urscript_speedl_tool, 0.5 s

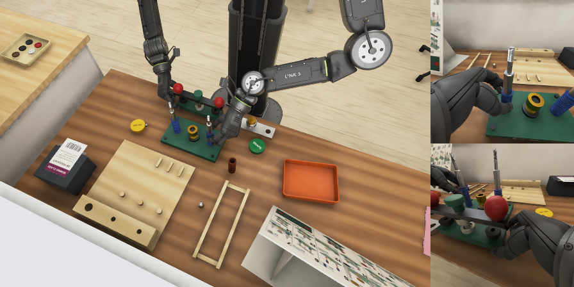R -148 773 603, 62 74 -28, -41 0 -91, 22, tips 12 16 104, 12 63 105, 5 37 53, -8 35 47, -18 35 43. L -33 723 433, -66 75 3, 2 -1 100, 29, tips 12 -18 104, 20 -60 106, 5 -59 105, -9 -35 47, -19 -35 43. Base. Camera 798, -3 87 48, 100 3 0

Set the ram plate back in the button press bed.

speedl(in_tool([0.000, 0.000, 0.000, 0.00, 0.00, 0.00]), a=5) # right
rq_move(232) # right
set_thumb([0.002, 0.001, -0.001]) # right
set_index([0.000, 0.000, 0.000]) # right
set_middle([0.000, 0.000, 0.000]) # right
set_ring([0.000, 0.000, 0.000]) # right
set_little([0.000, 0.000, 0.000]) # right
speedl(in_tool([0.000, 0.000, -0.001, 0.00, 0.00, 0.00]), a=5) # left
rq_move(107) # left
set_thumb([0.000, 0.007, 0.000]) # left
set_index([0.000, -0.007, -0.001]) # left
set_middle([0.000, -0.007, 0.000]) # left
set_ring([0.000, 0.002, 0.014]) # left
set_little([0.002, 0.002, 0.006]) # left
set_base([0.000, 0.000, 0.000])
